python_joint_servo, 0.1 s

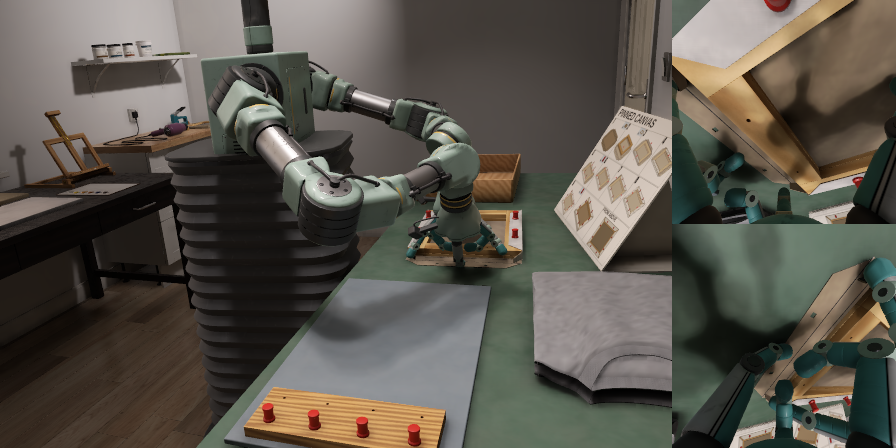R joints 50 47 -61 108 -133 93 121, 461 -178 12, 5 36 -93, 11 93 36, 12, tips 0 3 145, 17 10 108, -16 10 108. L joints 71 1 -89 86 -146 104 135, 458 -93 5, 7 -4 -100, 12 99 -3, 142, tips 0 109 127, 96 -56 128, -96 -55 128. Torso joints 374. Base. Camera 440 -1264 441, -20 93 -29, 98 19 -8
right.servo_j([0.878, 0.817, -1.058, 1.884, -2.317, 1.621, 2.117])
right.gripper.move(0.012)
right.move_thumb(0.000, 0.003, 0.145)
right.move_index(0.017, 0.010, 0.108)
right.move_middle(-0.016, 0.010, 0.108)
left.servo_j([1.231, 0.018, -1.555, 1.499, -2.549, 1.820, 2.363])
left.gripper.move(0.142)
left.move_thumb(0.000, 0.109, 0.127)
left.move_index(0.096, -0.056, 0.128)
left.move_middle(-0.096, -0.055, 0.128)
torso.move(0.374)
base.move(0.000, 0.000, 0.000)

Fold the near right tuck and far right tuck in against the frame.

right.servo_j([0.873, 0.811, -1.065, 1.877, -2.323, 1.618, 2.117])
right.gripper.move(0.015)
right.move_thumb(0.000, -0.009, 0.151)
left.servo_j([1.233, 0.034, -1.547, 1.483, -2.545, 1.802, 2.339])
left.move_index(0.095, -0.055, 0.128)
